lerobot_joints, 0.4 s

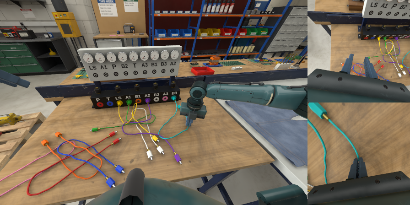R joints 91 54 -103 107 87 -79 77, 436 -247 22, -1 -1 -100, -40 -92 1, 3. L joints 141 78 -112 109 100 -81 16, 459 365 301, 53 -15 -83, -27 -96 0, 32. Torso joints 336. Base. Camera 114 -12 455, 77 -11 -63, -15 -99 0
{"right_j1.pos": 91.2, "right_j2.pos": 54.3, "right_j3.pos": -102.7, "right_j4.pos": 107.4, "right_j5.pos": 87.3, "right_j6.pos": -79.4, "right_j7.pos": 76.8, "right_grip.pos": 3, "left_j1.pos": 141.1, "left_j2.pos": 78.1, "left_j3.pos": -112.2, "left_j4.pos": 109.0, "left_j5.pos": 99.8, "left_j6.pos": -80.6, "left_j7.pos": 16.1, "left_grip.pos": 29, "t1.pos": 336.2, "forward.pos": 0.0, "left.pos": 0.0, "turn_left.pos": 0.0}

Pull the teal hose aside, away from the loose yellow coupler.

{"right_j1.pos": 91.4, "right_j2.pos": 66.9, "right_j3.pos": -102.6, "right_j4.pos": 114.3, "right_j5.pos": 86.2, "right_j6.pos": -80.6, "right_j7.pos": 77.8, "right_grip.pos": 0, "left_j1.pos": 141.1, "left_j2.pos": 78.1, "left_j3.pos": -112.2, "left_j4.pos": 109.0, "left_j5.pos": 99.8, "left_j6.pos": -80.6, "left_j7.pos": 16.1, "left_grip.pos": 29, "t1.pos": 336.1, "forward.pos": -0.1, "left.pos": 0.0, "turn_left.pos": 0.0}
